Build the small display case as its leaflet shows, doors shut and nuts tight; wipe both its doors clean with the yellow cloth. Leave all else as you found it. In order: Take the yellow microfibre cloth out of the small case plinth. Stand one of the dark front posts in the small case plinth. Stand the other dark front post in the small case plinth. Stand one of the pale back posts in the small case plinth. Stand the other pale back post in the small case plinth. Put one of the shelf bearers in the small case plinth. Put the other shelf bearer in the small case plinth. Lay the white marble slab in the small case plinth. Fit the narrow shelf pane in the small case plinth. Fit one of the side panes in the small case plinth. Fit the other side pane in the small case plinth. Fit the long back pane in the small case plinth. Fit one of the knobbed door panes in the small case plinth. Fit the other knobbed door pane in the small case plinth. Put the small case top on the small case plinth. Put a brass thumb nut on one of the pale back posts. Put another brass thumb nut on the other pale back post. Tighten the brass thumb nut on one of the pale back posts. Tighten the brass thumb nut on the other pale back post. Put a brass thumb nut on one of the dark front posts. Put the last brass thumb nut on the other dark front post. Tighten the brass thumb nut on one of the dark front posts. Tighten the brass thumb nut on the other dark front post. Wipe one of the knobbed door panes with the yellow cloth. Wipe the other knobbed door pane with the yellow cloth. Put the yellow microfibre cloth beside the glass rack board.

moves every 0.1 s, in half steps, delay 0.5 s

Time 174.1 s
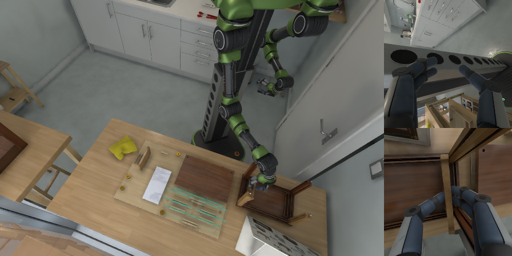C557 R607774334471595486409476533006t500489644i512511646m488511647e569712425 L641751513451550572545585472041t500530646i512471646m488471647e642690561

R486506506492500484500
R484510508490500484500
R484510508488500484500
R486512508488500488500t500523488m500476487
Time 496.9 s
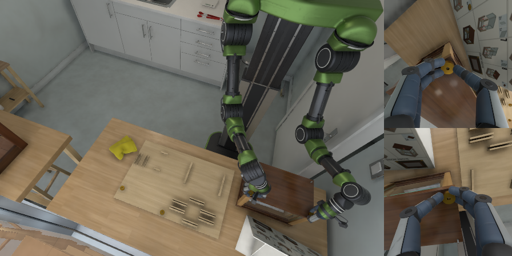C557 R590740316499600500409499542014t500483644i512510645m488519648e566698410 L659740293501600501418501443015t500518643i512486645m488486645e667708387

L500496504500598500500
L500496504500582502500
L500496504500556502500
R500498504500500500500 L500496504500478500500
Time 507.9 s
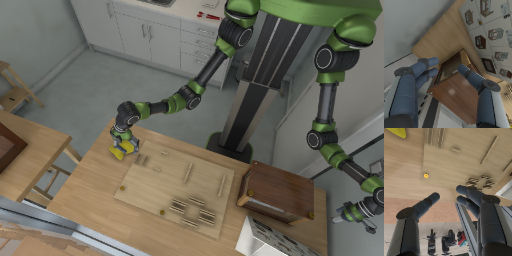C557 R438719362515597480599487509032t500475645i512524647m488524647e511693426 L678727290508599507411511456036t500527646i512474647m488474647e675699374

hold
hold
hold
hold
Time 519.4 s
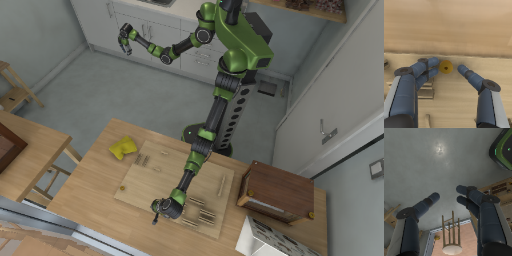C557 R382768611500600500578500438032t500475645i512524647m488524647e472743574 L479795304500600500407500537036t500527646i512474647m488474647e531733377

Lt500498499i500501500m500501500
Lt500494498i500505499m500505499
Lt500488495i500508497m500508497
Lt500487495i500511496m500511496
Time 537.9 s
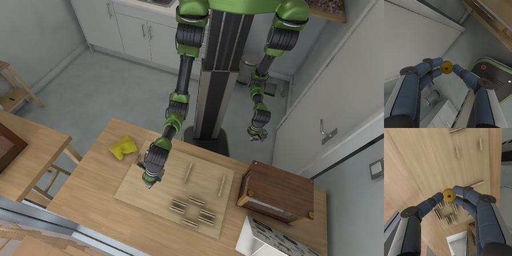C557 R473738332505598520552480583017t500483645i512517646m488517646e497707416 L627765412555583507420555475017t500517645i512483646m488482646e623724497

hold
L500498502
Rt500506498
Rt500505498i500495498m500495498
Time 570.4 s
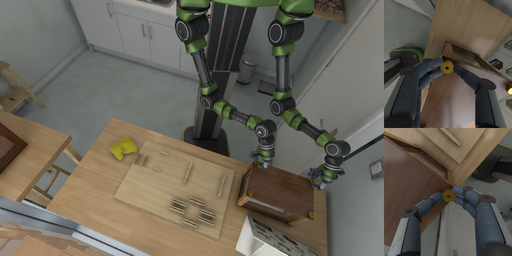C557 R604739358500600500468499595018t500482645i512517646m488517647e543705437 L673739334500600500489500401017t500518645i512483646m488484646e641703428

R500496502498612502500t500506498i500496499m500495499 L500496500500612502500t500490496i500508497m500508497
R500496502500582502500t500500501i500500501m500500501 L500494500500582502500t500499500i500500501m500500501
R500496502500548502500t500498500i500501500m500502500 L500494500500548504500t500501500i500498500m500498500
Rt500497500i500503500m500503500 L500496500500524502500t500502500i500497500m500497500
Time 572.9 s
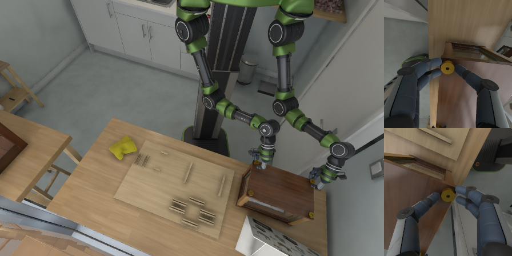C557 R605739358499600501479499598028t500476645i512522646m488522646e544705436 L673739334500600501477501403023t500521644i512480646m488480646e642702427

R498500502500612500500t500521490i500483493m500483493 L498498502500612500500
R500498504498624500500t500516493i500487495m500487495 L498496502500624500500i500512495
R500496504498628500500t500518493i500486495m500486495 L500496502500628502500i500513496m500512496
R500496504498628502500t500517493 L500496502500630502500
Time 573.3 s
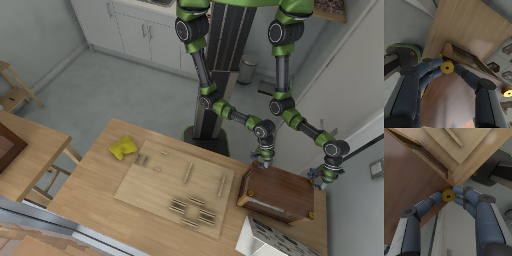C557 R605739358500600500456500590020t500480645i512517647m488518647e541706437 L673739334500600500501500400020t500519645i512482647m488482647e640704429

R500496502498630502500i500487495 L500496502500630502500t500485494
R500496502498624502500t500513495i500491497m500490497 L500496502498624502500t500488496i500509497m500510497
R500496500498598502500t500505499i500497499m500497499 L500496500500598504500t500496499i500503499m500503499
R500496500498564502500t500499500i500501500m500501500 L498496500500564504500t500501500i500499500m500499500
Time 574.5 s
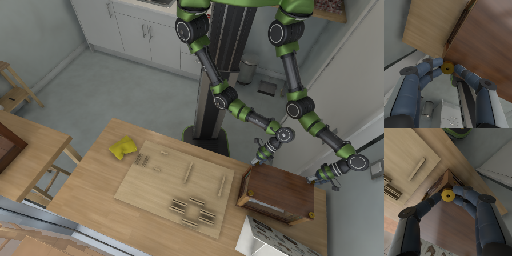C557 R605739358499600500586501551022t500479645i512518646m488518646e557692427 L673739334500600500401500490021t500520645i512482646m488482646e652687413

R496498500500372498500 L496498502498372500500t500500501m500499500
R498498500498378498500t500498501i500497501m500497501 L496498500498378500500t500499501i500504500m500503500
R498496500498404498500t500497502 L496496500498404500500t500498501m500504500
R498498500498438498500t500497501i500496500m500496500 L496496500498438498500t500497501i500504500
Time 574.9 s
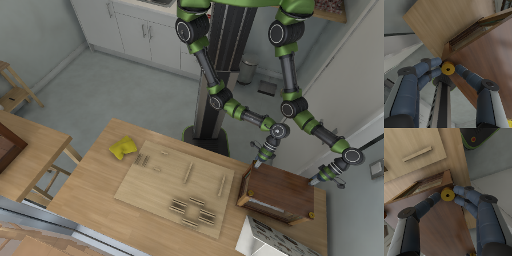C557 R605740358500600501548499588024t500478645i512519646m488520646e552699433 L674739334500600501419501441025t500522644i512479646m488480646e648695420

R498498500498474498500t500502499m500498499 L498496502498474498500t500496500i500503500m500504500
R496498502500506498500t500513496i500492497m500492497 L498498502498506498500t500501500i500501500m500501500
R496498502500548500500t500522492i500484494m500485494 L498498504500548500500t500495498i500505499m500504499
R498498502500586500500t500525488i500479491m500480491 L498498502500586500500t500489496i500509497m500508497
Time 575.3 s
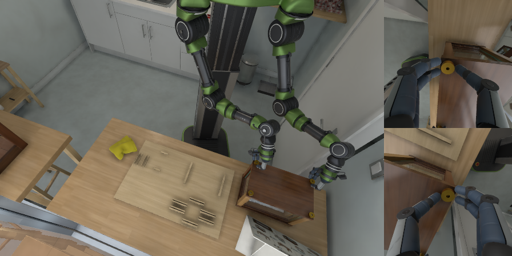C557 R605740358499600501480499598026t500478644i512521646m488520646e544704436 L674739334500600501477501403026t500522645i512479646m488479646e642702427

R498498502500612500500t500523489i500482492 L498498502500612500500t500484493i500513495m500512495
R498498502498624500500t500522490i500482492m500481492 L498498502500624500500t500484493
R498496502498628500500 L498496502498628502500t500484493i500513495m500512495
R498496502498628502500t500521491i500482493 L498496502498628502500t500484493m500513495
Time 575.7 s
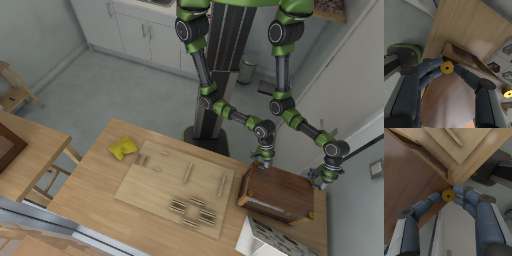C557 R605739358500600500456500590020t500479644i512517646m488517646e541706437 L673739334500600500501500400020t500519645i512482647m488482647e640704429

R498496502498628502500 L498496502500628502500t500483493i500513495m500514495
R500496502498624502500t500516494i500487495m500486495 L498496502500624502500t500487495i500510496m500510496
R498496502498596502500t500506498i500495498m500495498 L498496502500598502500t500496499i500503499m500504499
R498496502500564502500t500499500i500501500m500501500 L498496502500566502500t500501500i500499500m500499500
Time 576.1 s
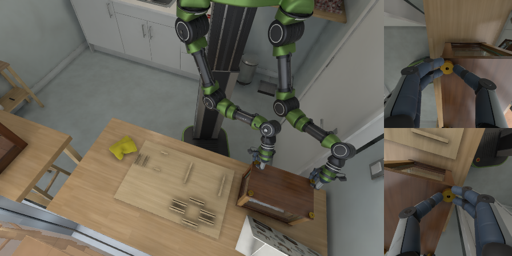C557 R604740358500600501508499600015t500483643i512515646m488515645e546703436 L673740334501600501451501413016t500517644i512484646m488484646e644700425

R498496502500534502500t500498500i500502500m500502500 L498496502500534502500t500502500i500497500m500498500
Rt500498500i500502500m500502500 Lt500502500i500496500m500496500
L498496502m500497500
R498498502i500501500
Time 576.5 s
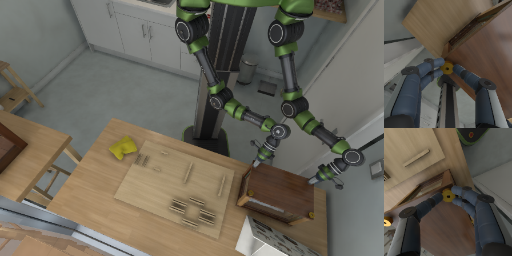C557 R604740358501600500571499570015t500482643i512515646m488515645e554696430 L673740334501600500406501466016t500517644i512485646m488484646e650692417

hold
hold
R498500502500492500500 L498498502500492500500
R498500502500478500500 L498498502500480500500
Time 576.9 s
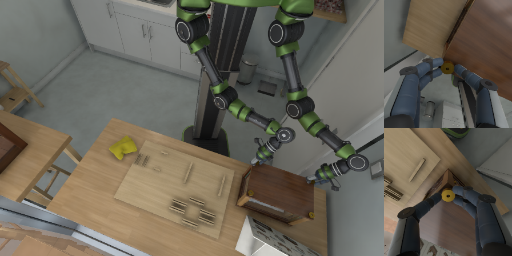C557 R604739358499600500588501547021t500479644i512517646m488517646e558691427 L673740334500600500400500494021t500521644i512482646m488482646e652687413

R498500504500446500500 L498498502500446500500
R498498504500414498500 L498498504500414498500
R498498504500388500500 L498498504500388500500
R496496504500376500500 L496496504500378500500
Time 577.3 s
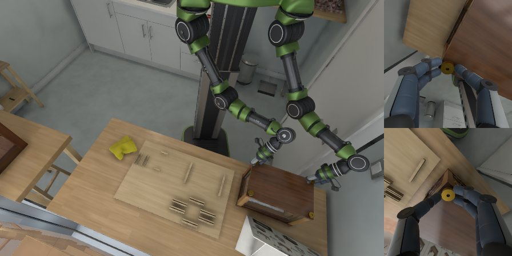C557 R605739358499600500588501547022t500479644i512518646m488518646e558691427 L673739334500600500400500494024t500521645i512480646m488480646e652687413

R496496502498374500500 L496496504498374500500
R496498502498372500500 L496496504498372500500
R496498500498372498500t500501499 L496498502498372500500t500501500i500498500m500498500
R496498500498378498500t500496502i500497501m500498501 L496498502498378500500t500498501i500503501m500502501
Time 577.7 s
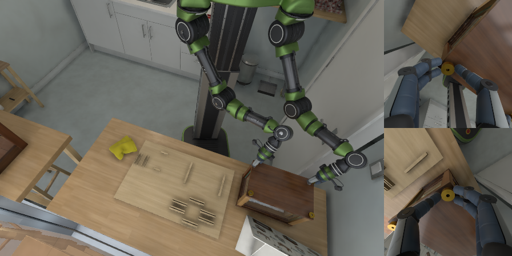C557 R605740358500600500569500572022t500479644i512518646m488518646e555695429 L674740333500600500407500464024t500521645i512480646m488480646e651690416

R498498500498404498500t500503500i500496499m500497499 L496498500496404500500t500497501m500503501
R498498500498438498500t500513496i500489496m500489496 L496496500496438498500
R498498500498476498500t500524490i500482492m500482493 L498496500498474498500t500498499i500501499m500501499
R496498500500506500500t500523489i500480491m500481492 L498498502500506500500t500491496i500507497m500506497
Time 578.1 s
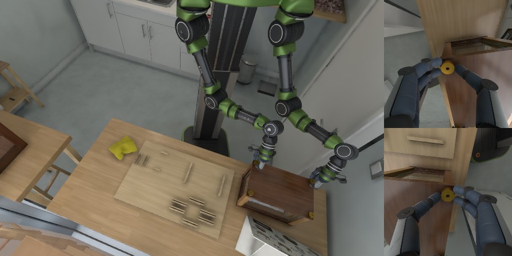C557 R605740358499600501506499600022t500479644i512518646m488518646e548702435 L674739334500600501453501412024t500521645i512480646m488480646e645699424

R496496502500548500500t500522489i500479491m500481492 L498498504500548500500t500486494i500512496m500511496
R496496502500586500500t500521490 L498498504500586500500t500485494i500512496m500512496
R496496502500612500500i500480492 L498496504500612500500
R496496502498624500500t500521491m500482493 L498496502500624500500t500484493i500512495m500511496
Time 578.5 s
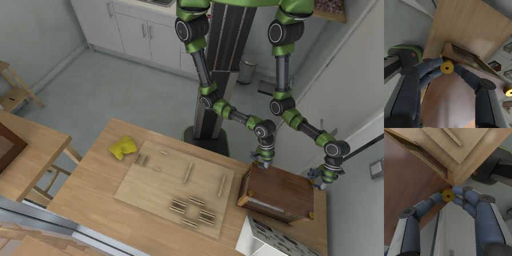C557 R605740358500600500456500590017t500482644i512516646m488515645e542706437 L673739334500600500502500400020t500519646i512482647m488481647e640704429

R496496502498628502500 L500496502498628500500t500483492i500514494m500512495
R498496502498628502500 L500496502498630502500t500482492
R498496502498628502500t500520491i500482492m500484493 L500496502498630502500m500513495
R498496502498624502500t500515494i500487495m500488495 L500494500500626502500t500486495i500511496m500510497
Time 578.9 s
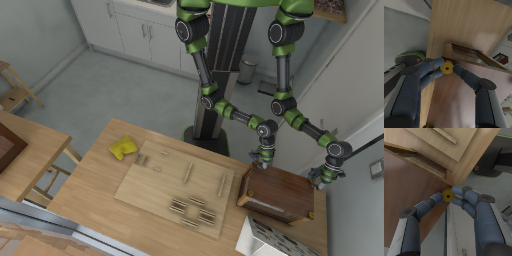C557 R605740358500600501482499598015t500483643i512515645m488514645e543705437 L673740334500600501475501403016t500517644i512484646m488484645e641703428

R498496502498596502500t500505498i500495498m500496498 L500494500500598502500t500495498i500504499m500503499
R498496502498562502500t500499500i500501500m500501500 L500494500500566502500t500501500i500499500m500499500
R498496502500526502500t500498500i500502500m500502500 L498496500500528502500t500502500i500497500m500498500
R498498502500494500500t500498500i500503500m500503500 L498496502500496502500t500502500i500496500m500497500
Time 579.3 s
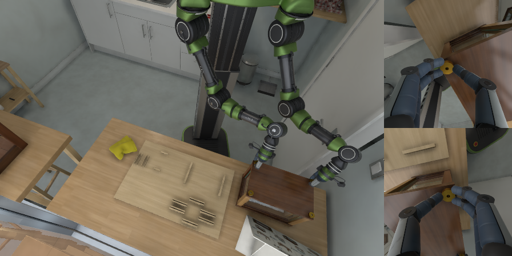C557 R605740358500600501550499586015t500482643i512515646m488513645e551700433 L673740334501600500419501442015t500517644i512485646m488484645e647697422

R498498502500452500500 L498496502500454500500
R498498504500414500500t500499500 L498496504500416500500
R496498504500388500500 L496498504500388500500t500500499
R496498504500376500500 L496496504498376500500
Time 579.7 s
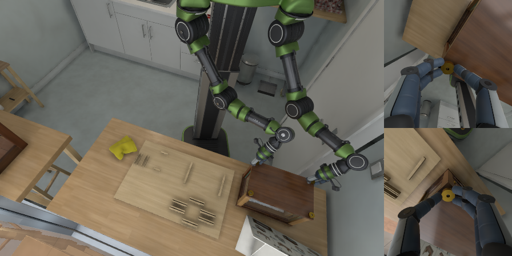C557 R605740358500600500586500551019t500480644i512516646m488515646e557692427 L673740334500600500401500490019t500520644i512484646m488483646e651688414

R496498502498374500500 L496496504498374500500
R496498502498372500500i500502500m500502500 L496496502498372500500
R496498500498372498500i500503500m500504500 L496498502498372500500
R496498500498378498500t500497502i500497501m500498501 L496498502498378500500t500500502i500502501m500502501
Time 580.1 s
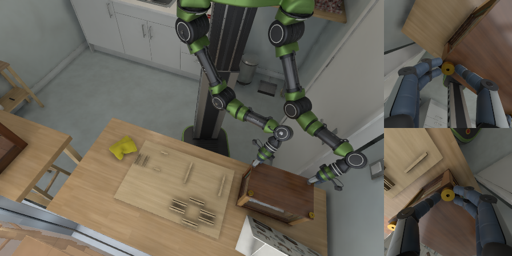C557 R605740358500600501569500572023t500478644i512519646m488517646e556694429 L674740333500600501407500464024t500521644i512481646m488480646e651690416

R498496500498404498500t500500501i500498500m500498500 L496498502496406500500t500499502i500503501m500503501
R498496500498438498500t500510498i500491498m500491498 L496496502496438500500i500504501m500503501
R498498502498474498500t500502500i500497500m500498500 L498496500498474498500t500496500m500503500
R498498502500506498500t500503501i500501501m500502501 L498498502500506498500t500498499i500502499m500502499
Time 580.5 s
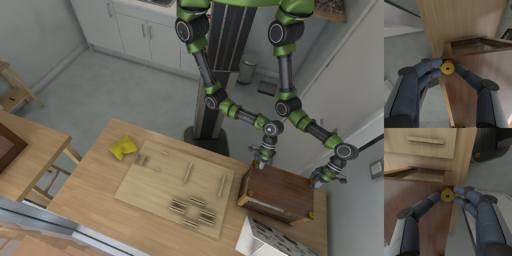C557 R605740358499600501506499600024t500478644i512520646m488518646e548702435 L674739334500600501453501412024t500521644i512481646m488480646e645699424

R498498502500548500500t500506498i500494498m500495498 L498500502500548498500t500494498i500506498m500506498
R498500502500586500500t500518492i500485494m500486494 L498498502500586500500t500490496i500509496m500509496
R498500502500612500500t500522489i500481492m500481492 L498498502500612500500t500489496i500510496m500509497
R498498502500624500500t500519491i500484494m500484494 L498496502500624500500t500488495i500510496m500509497
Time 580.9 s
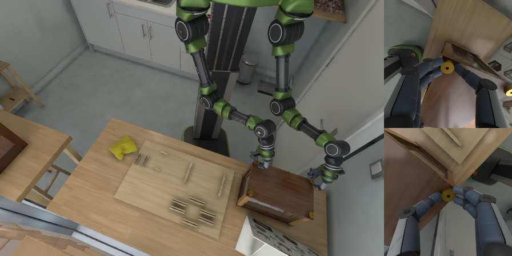C557 R605739358499600500456500590019t500481644i512517646m488516646e542706437 L673739334499600500501500400021t500520645i512483647m488482647e640704429

R500498502498628500500t500519492i500484494m500484494 L498496502500628502500t500486494i500511495m500511496
R500498502498630502500 L498496500500628502500t500485494i500512496m500512496
R500498502498630502500 L498496500500628502500t500485494i500513495
R500496502498624502500t500514495i500488496m500488496 L498496502500624502500t500488496i500510497m500510497
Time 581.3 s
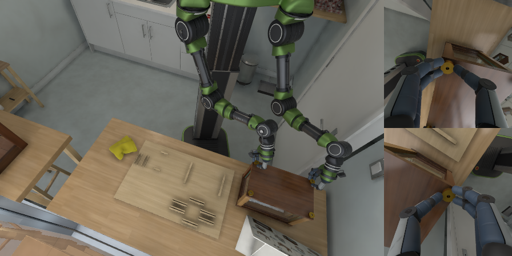C557 R604740358500600501482499598016t500482644i512515646m488515645e543705437 L673740334500600501475501403017t500518644i512484646m488484646e641703428

R500496502498598502500t500505499i500496499m500496499 L498496502500596502500t500496499i500503499m500503499
R500496500498566502500t500499500i500501500m500501500 L498496500500564502500t500501500i500499500m500499500
R500498500500534502500t500498500i500502500m500502500 L498496500500534502500t500502500i500498500m500498500
R498498500t500498500i500503500m500503500 Lt500503500i500497500m500497500
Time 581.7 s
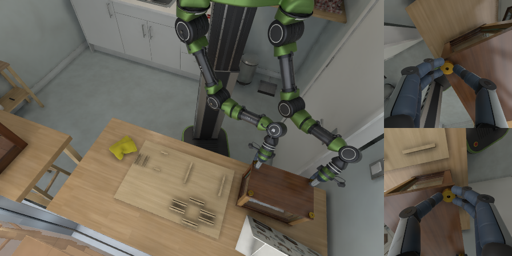C557 R604740358501600501550499587015t500483644i512515646m488515645e550700433 L673740334501600501418501443016t500517644i512485646m488484646e647696421

Rt500499500m500503500 L498496502i500497500m500497500
R496498504500502500500t500499499
Rt500500499 Lt500500499
Lt500501500i500497500m500497500
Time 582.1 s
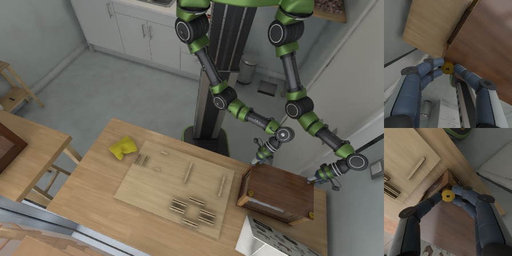C557 R604740358500600500586500551019t500480645i512516646m488516646e557692428 L673740334500600500400500490019t500520645i512484646m488483646e651688414

R498498504t500501500i500502500m500502500 Lt500501501i500497500
R498498502500498500500t500499501i500503500m500503500 L498498504500498500500t500502501
R498498502500492500500t500498501i500503500 L498498504500492500500i500498500
R498498502500480500500t500498501m500502501 L498498504500480500500
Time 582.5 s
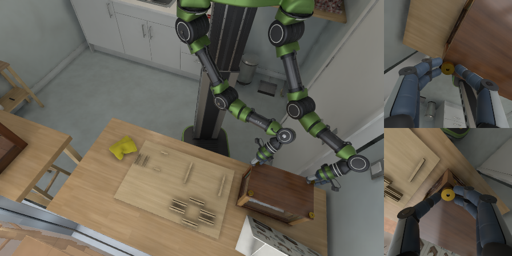C557 R605740358500600500588500547023t500478644i512519646m488519646e558691426 L673739333500600500400500495024t500522645i512481646m488480646e652686412

R498500502500448500500i500502500 L498498502500448500500
R498498504500414500500t500499501m500501501 L498498502500414500500
R498498504500388500500 L496498504500388500500
R496498504500376500500 L496496504498376500500
R496498502498374500500 L496496504498372500500
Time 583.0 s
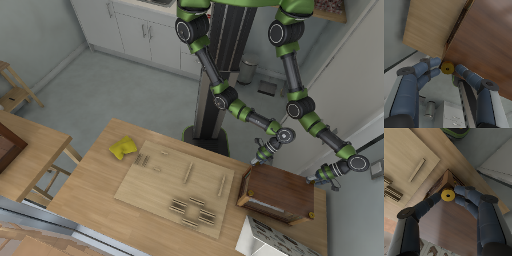C557 R605739358500600500588500548026t500478644i512521646m488521646e558691427 L673739334500600500400500493028t500523645i512478646m488478646e652687412

R496498502498372498500 L496496502498372500500
R496498500498372498500 L496498502498372500500
R496498500498378498500t500504500i500497500m500495500 L496498502498378500500t500497500i500503500m500504500
R496496500498404498500t500505500i500496500 L496498502498406500500t500496500i500504500
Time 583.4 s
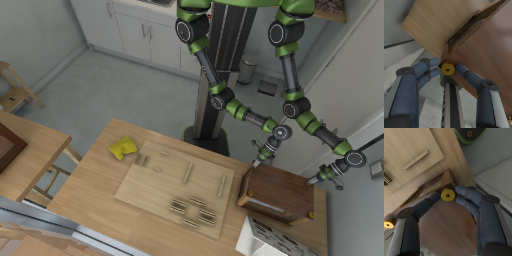C557 R605740358500600501563500578029t500476645i512523646m488523647e554697431 L674740333500600501410500456029t500524645i512477646m488478646e650693418

R496496500498438498500t500505500i500496500m500494500 L496496500498438500500i500504500m500504500
R498498500498474498500t500504500i500496500 L498496500498476498500t500496500i500504500m500504500
R498498502500506500500t500501500i500499501m500499500 L498498502498506498500t500496500i500504500
R498500502500548500500t500507497i500497499m500495498 L498498504500548498500t500494498i500505499m500505499
